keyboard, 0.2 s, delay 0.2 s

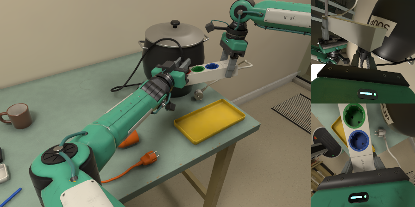R 258 463 773, -10 99 -10, -11 9 99, 55. L 104 425 761, 53 -7 84, -83 16 54, 21. Camera 655, 1 63 78, 100 -1 0

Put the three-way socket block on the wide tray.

R> x10 L> d1 f3 x21
